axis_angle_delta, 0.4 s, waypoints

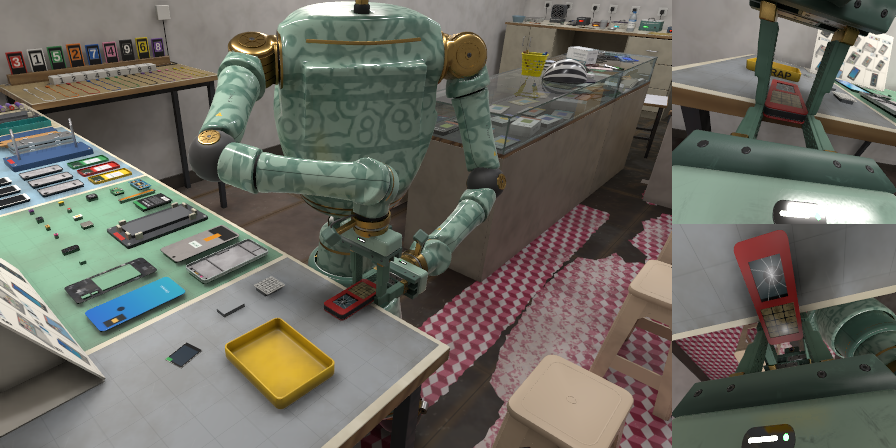R 458 -57 24, -2 3 -100, -81 -59 0, 49. L 459 -59 1, 58 -81 3, -81 -58 1, 50. Base. Camera 1198 -256 559, -87 16 -47, 17 99 1

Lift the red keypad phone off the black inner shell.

right position: 0.0 0.0 1.5; rotation: 0.94 0.19 -0.28 0.1; gripper: 4.0
left position: 0.0 0.0 -0.2; rotation: 0.57 0.65 0.50 0.2; gripper: 4.0
base: 0.0 0.0 0.0
